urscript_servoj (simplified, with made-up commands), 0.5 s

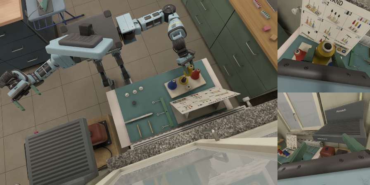R joints 41 65 53 121 -78 70 0, 418 -440 1218, 88 47 -7, 47 -88 -2, 110. L joints 115 98 -72 115 -113 56 38, 514 558 1000, 76 18 -62, 23 -97 0, 45. Torso joints 333. Base. Camera 858 123 2037, -30 4 -95, 35 94 -7
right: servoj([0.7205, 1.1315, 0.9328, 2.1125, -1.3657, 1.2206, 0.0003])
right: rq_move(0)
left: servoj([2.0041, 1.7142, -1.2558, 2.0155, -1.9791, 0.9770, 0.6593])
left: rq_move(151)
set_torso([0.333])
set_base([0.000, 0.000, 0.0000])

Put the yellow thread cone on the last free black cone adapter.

right: servoj([0.7213, 1.1324, 0.9333, 2.1119, -1.3650, 1.2209, 0.0006])
left: servoj([1.9341, 1.7286, -1.4757, 2.0360, -2.2149, 0.7516, 0.8433])
left: rq_move(174)
